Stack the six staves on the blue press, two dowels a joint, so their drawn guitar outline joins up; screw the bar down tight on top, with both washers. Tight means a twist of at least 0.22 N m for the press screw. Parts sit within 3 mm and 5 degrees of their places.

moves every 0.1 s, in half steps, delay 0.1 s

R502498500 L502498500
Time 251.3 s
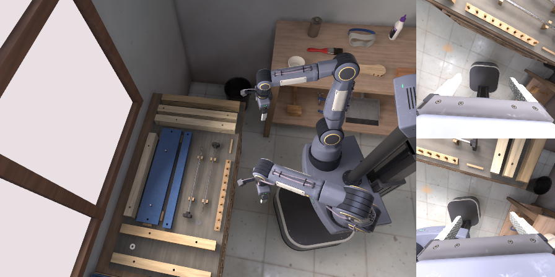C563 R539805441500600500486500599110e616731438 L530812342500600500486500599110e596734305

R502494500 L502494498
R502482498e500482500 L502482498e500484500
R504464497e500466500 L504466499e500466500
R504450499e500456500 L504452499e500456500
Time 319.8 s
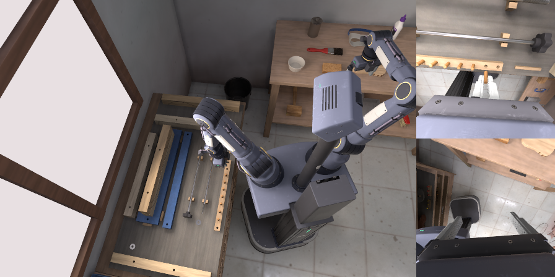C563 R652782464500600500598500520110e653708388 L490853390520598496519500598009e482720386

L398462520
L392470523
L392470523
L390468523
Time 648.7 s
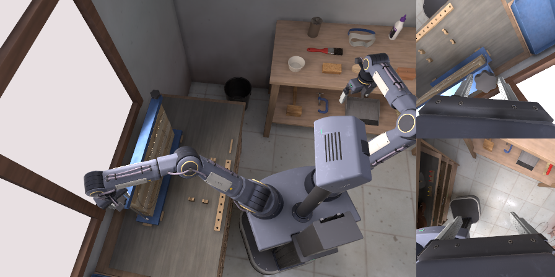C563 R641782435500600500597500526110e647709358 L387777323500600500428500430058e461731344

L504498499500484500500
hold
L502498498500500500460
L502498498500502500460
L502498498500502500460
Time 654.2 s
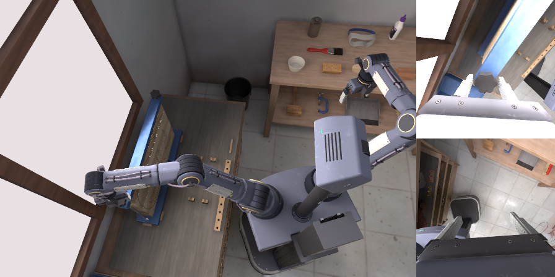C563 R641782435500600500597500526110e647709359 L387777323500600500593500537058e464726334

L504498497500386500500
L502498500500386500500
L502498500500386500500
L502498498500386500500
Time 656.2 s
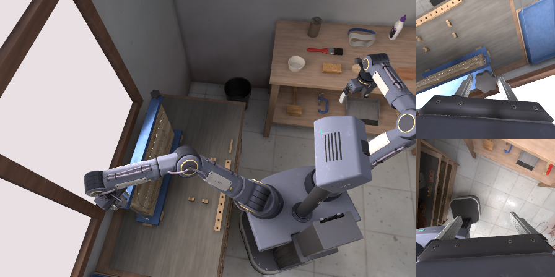C563 R641782435500600500597500526110e647709358 L387777323500600500438500422058e461732345

L504498497500500502460
L502498498500500502460
L502498498500500500460
L502500498500500500460
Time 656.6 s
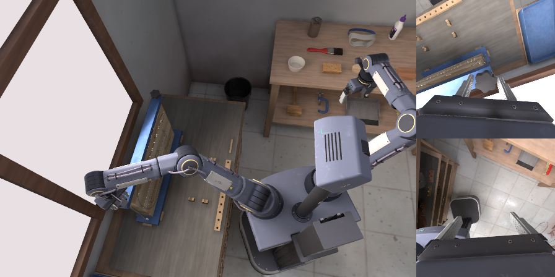C563 R641782435500600500597500526110e647709358 L387777323500600500438500422048e461731345

L502500498500500500490
L502500498500500500490
L502500498500526500490
L502500498500570500500
L502500498500602500500e503496494
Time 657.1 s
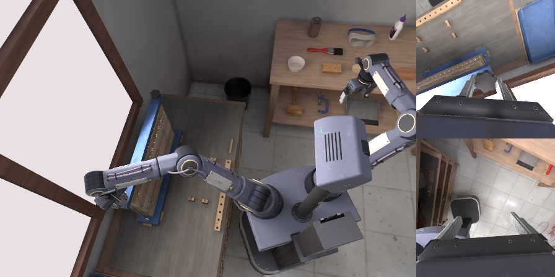C563 R641782435500600500597500526110e647709358 L387777323500600500433500426045e461732345

L502500498500612500500
L502500498500612500500
L502500498500616500500
L502500498500616500500
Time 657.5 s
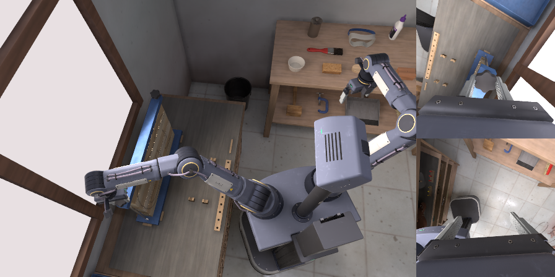C563 R641782435500600500597500526110e647709358 L387777323500600500400500493045e462730343

L502500498502618500500
L502500498502614500500
L500500498502616500500
L500500498500614500500e499498494
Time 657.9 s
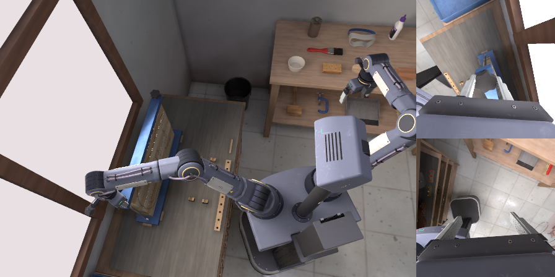C563 R641782435500600500597500526110e647709358 L387777323500600500429500570045e463728339

L500500498500614500500
L500500500500614500500
L500500500500618500500
L500500500500616500500
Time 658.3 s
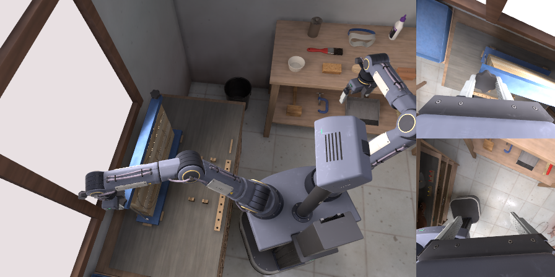C563 R641782435500600500597500526110e647709358 L387777323500600500503500600045e464727337

L500500500500616500500
L500500500500614500500
L500500500500616500500
L500500500500616500500
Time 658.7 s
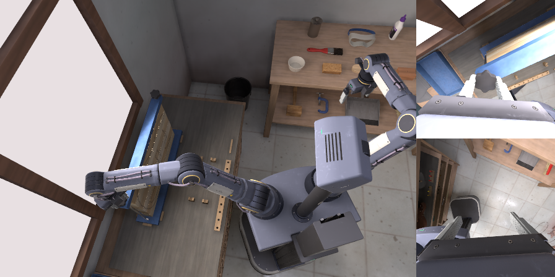C563 R641782435500600500597500526110e647709358 L387777323500600500576500565045e464726334

L500500500500618500500
L500500500500616500500
L502500502500614500500
L502500502500616500500e499500496
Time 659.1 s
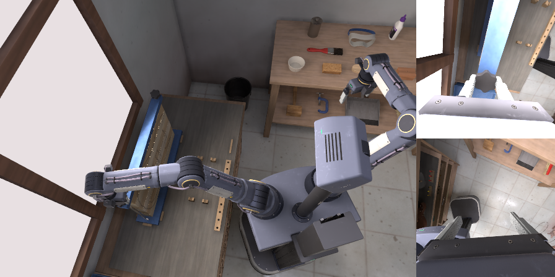C563 R641782435500600500597500526110e647709358 L387777323500600500599500487045e465726332

L502500502500616500500
L502500502500604500500
L502500500500584500500
L502500500500556500500
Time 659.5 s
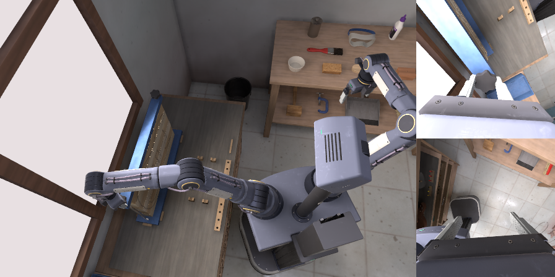C563 R641782435500600500597500526110e647709358 L387777323500600500558500419045e465726330

L502500500500526500500
hold
hold
L502500500500500500514
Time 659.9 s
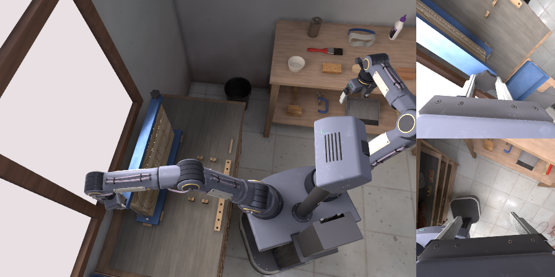C563 R641782435500600500597500526110e647709358 L387777323500600500536500407045e465726330

L502500500500500500513
hold
hold
L504498499500498500500
hold
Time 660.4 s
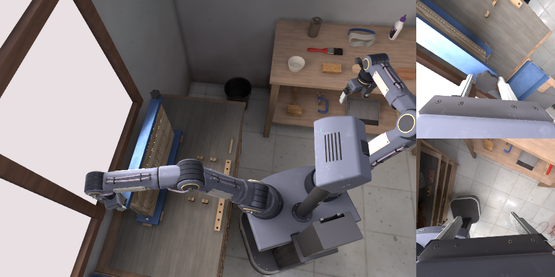C563 R641782435500600500597500526110e647709358 L387778323500600500536500407058e465726330

L502496498500492500500
L502498498500454500500
L502498498500412500500
L502498500500390500500
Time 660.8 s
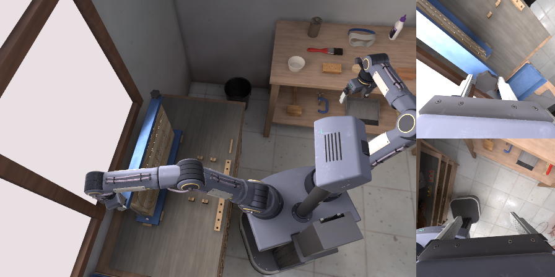C563 R641782435500600500597500526110e647709358 L387778323500600500548500412058e465726330

L502498498500386500500
L502498498500384500500
L504498497500386500500
L504498499500386500500
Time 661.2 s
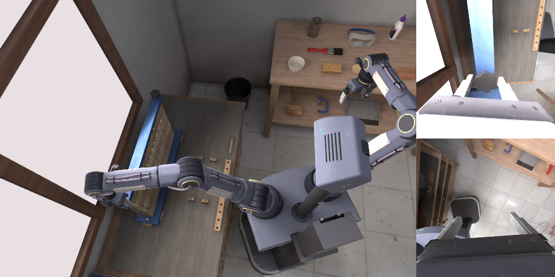C563 R641782435500600500597500526110e647709358 L387778323500600500597500475058e464726332

L502498500500384500500
L502500500500384500500e494506519
L502500498500386500500
L502498500500384500500
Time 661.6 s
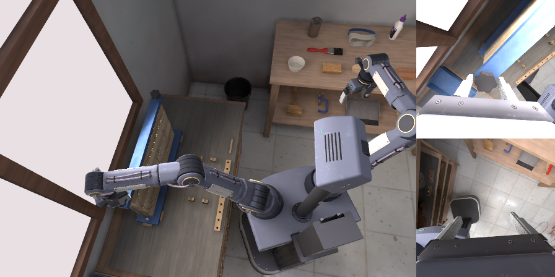C563 R641782435500600500597500526110e647709358 L387778323500600500584500554058e464727334

L502498498500386500500
L502498498500386500500
L504498497500384500500
L504498499500384500500
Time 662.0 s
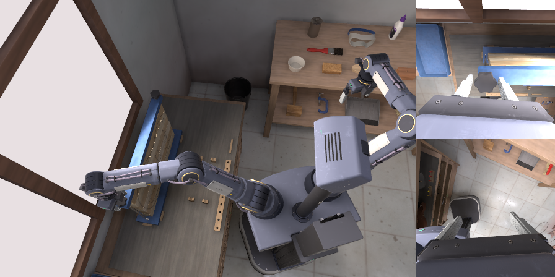C563 R641782435500600500597500526110e647709358 L387778323500600500516500599058e464728337

L502498498500386500500
L502498498500384500500
L502498498500386500500
L504498497500384500500e494508519
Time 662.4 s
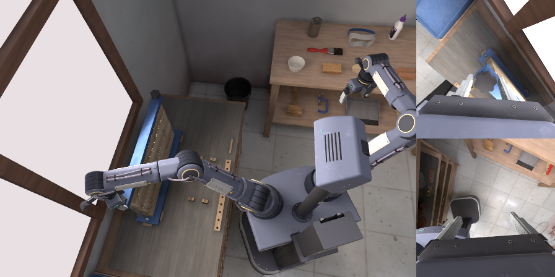C563 R641782435500600500597500526110e647709358 L387778323500600500438500578058e463728339

L502498498500384500500
L502498500500386502500
L502500498500386500500
L502498500500386500500
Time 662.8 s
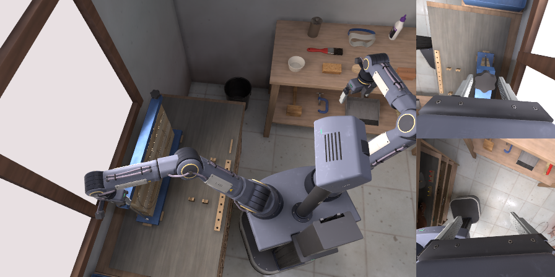C563 R641782435500600500597500526110e647709358 L387778323500600500400500506058e462730342

L502498498500388500500
L504498499500404502500
L504498497500430500500
L502498498500462500500
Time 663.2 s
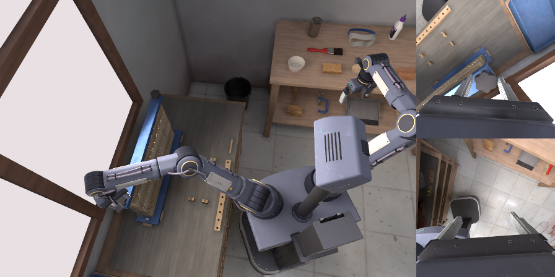C563 R641782435500600500597500526110e647709358 L387778323500600500425500434058e461731345

L502500498500486500500
L502498498
L502496498500500500460
L502498498500500500460
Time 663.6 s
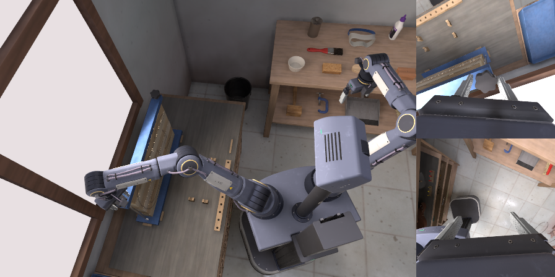C563 R641782435500600500597500526110e647709358 L387778323500600500438500422058e461732345

L502500498500500500460
hold
L504498497500502502460
L504498497500502502490
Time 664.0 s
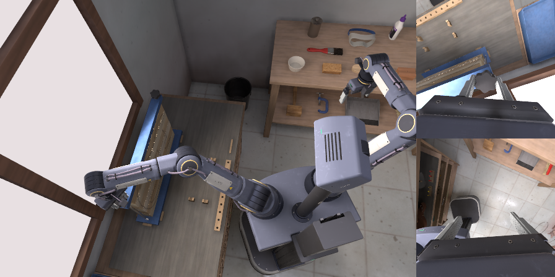C563 R641782435500600500597500526110e647709358 L387778323500600500438500422045e461732345

L504498497500508500490
L504498497500546500490e498502500
L504498497500588500500
L502498498500608500500
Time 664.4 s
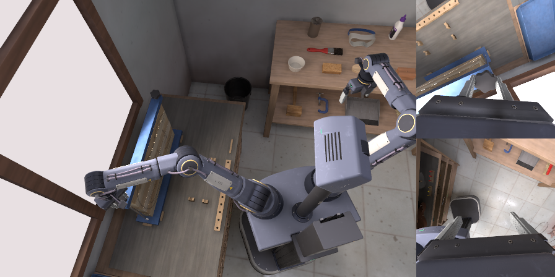C563 R641782435500600500597500526110e647709358 L387778323500600500427500431045e461732345

L502498498500614500500
L502498498500618500500
L502498498500616500500
L502498498502614500500
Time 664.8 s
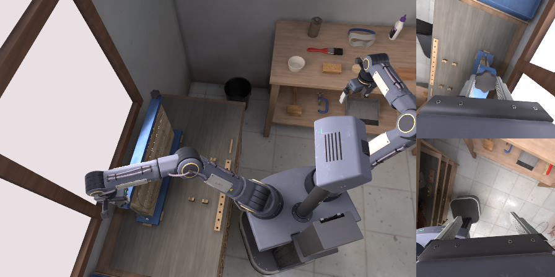C563 R641782435500600500597500526110e647709358 L387778323500600500400500506045e462730342

L502498498502616500500
L500498498502616500500
L500498498502614500500e501498492
L500498498500618500500
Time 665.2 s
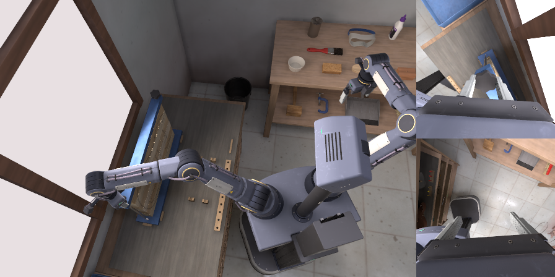C563 R641782435500600500597500526110e647709358 L387778323500600500436500577045e463728339

L500498498500614500500
L500498498500616500500
L500498500500616500500
L500498500502614500500
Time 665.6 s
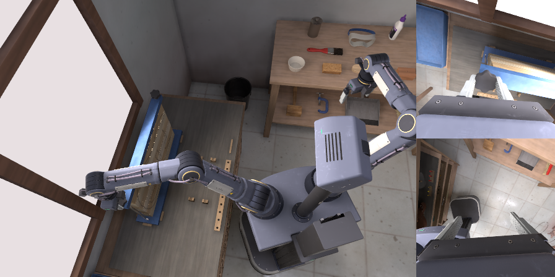C563 R641782435500600500597500526110e647709358 L387778323500600500515500599045e464727337

L500498500502616500500
L500498500502616500500
L500498500502614500500
L500498502502606500500
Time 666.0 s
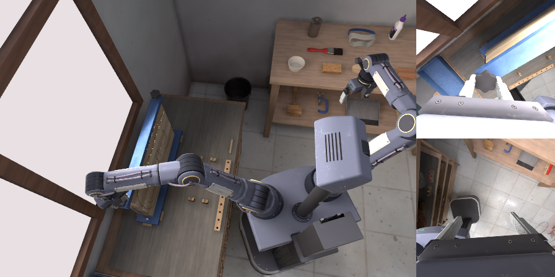C563 R641782435500600500597500526110e647709358 L387778322500600500583500556045e464726334

L500498502502594500500
L500498502502562500500
hold
hold
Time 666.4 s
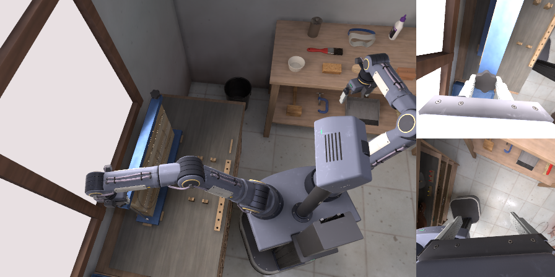C563 R641782435500600500597500526110e647709358 L387778322500600500600500498045e465726332

hold
L502498502500550500500
L502498502500588500500e498500498
L502498502502572500500
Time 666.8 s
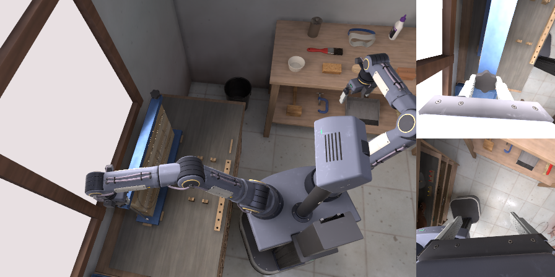C563 R641782435500600500597500526110e647709358 L387778322500600500599500485045e465726332

hold
hold
hold
L502498502500506500516
hold
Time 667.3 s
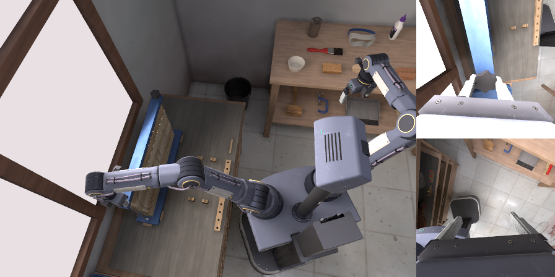C563 R641782435500600500597500526110e647709358 L387778322500600500590500457045e465726332

hold
hold
hold
hold
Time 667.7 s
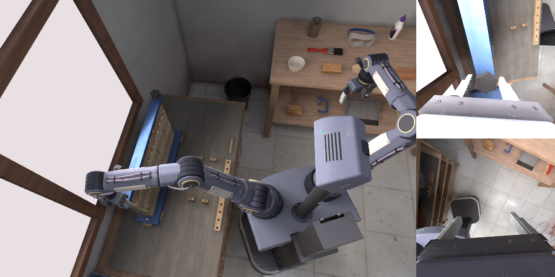C563 R641782435500600500597500525110e647709358 L387778323500600500589500455061e465726332

L502498498500478500500
L502498498500436500500
L504498497500408500500
L504498497500398500500
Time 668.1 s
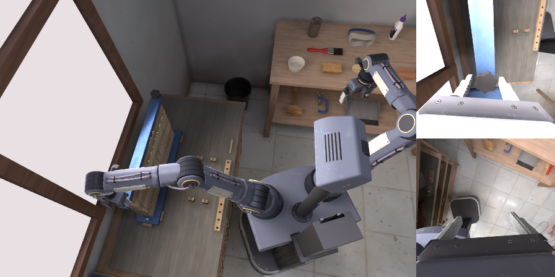C563 R641782435500600500597500526110e647709358 L387778323500600500597500474061e465726332

L502498498500396500500
L502498500500396500500
L502498500500406500500
L504498499502428500500
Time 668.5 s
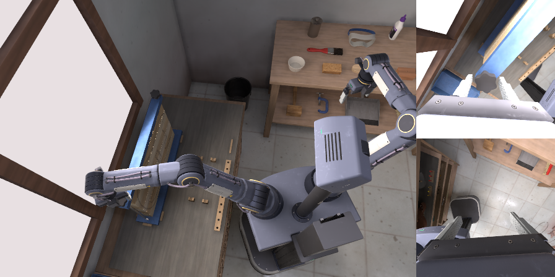C563 R641782435500600500597500526110e647709358 L387778323500600500589500546061e464726334

L504494497500454500500
L502486498500480500500
L502472498
L502458498
